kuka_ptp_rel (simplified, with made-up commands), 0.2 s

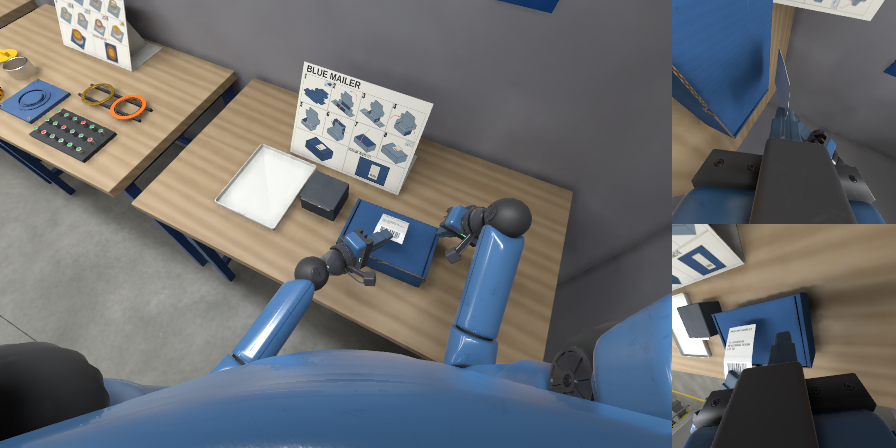R joints 21 -4 121 17 -100 15, 452 -285 176, 37 18 -91, -44 -83 -34, 0. L joints -35 -8 97 56 -27 40, 446 -139 168, 51 -82 -27, 28 -14 95, 0. Torso joints 819. Base. Head -2 61. Camera 96 -2 876, 48 -2 -88, -3 -100 0

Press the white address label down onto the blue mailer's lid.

R: PTP_REL {A1 -2.72, A2 0.80, A3 -2.04, A4 -0.86, A5 1.80, A6 1.77}
R: GRIP(0.3)
L: PTP_REL {A1 -0.05, A2 1.11, A3 -4.42, A4 6.94, A5 2.43, A6 -8.03}
L: GRIP(0.2)
